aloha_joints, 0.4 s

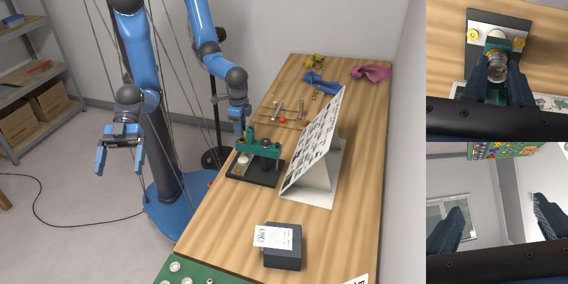R joints 63 -6 131 -8 -61 7, 279 -656 1168, 31 -85 -42, 94 34 0, 94. L joints -48 25 78 0 -102 48, 419 -161 971, 1 0 -100, 1 100 0, 27. Torso joints 809. Base. Camera 802 -1102 1717, -37 70 -61, 91 40 -10
[-0.841, 0.438, 1.354, -0.007, -1.788, 0.831, 0.28, 1.092, -0.097, 2.286, -0.134, -1.062, 0.123, 1.00, 0.809, 0.000, 0.000, 0.000]

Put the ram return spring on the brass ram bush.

[-0.828, 0.457, 1.291, 0.002, -1.752, 0.821, 0.01, 1.093, -0.097, 2.286, -0.133, -1.062, 0.122, 1.00, 0.809, 0.000, 0.000, 0.000]
